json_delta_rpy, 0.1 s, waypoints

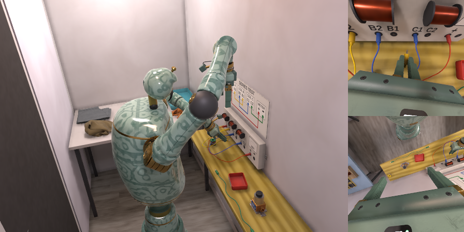R 333 -101 587, 0 0 -100, 0 100 0, 110. L 441 336 101, 66 -6 -74, -10 -100 -1, 11. Base. Camera 80 -1139 1072, 3 89 -46, 99 -8 -8

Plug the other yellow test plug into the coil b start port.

{"right": {"position": {"x": -0.4, "y": 0.0, "z": 0.1}, "rotation": {"roll": 0.0, "pitch": -0.2, "yaw": 0.0}}, "left": {"position": {"x": 18.3, "y": 23.4, "z": -6.3}, "rotation": {"roll": -0.1, "pitch": 0.1, "yaw": 8.7}, "grip": 0.00}}
